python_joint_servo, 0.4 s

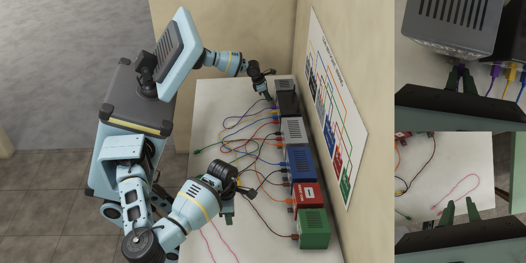R joints 115 79 -81 131 95 -97 53, 365 -353 1020, 6 -1 -100, -1 -100 1, 28. L joints 94 65 -91 65 90 -47 0, 585 572 823, 40 1 -92, 0 -100 -1, 14. Torso joints 436. Base. Camera 393 -1102 2042, -10 75 -65, 99 5 -9
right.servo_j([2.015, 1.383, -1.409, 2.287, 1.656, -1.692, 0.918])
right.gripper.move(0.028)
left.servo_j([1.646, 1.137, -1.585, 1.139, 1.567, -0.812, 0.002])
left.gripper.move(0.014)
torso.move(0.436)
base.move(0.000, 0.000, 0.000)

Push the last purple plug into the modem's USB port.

right.servo_j([2.015, 1.382, -1.409, 2.286, 1.656, -1.692, 0.917])
left.servo_j([1.655, 1.094, -1.577, 1.063, 1.593, -0.875, -0.041])
left.gripper.move(0.000)
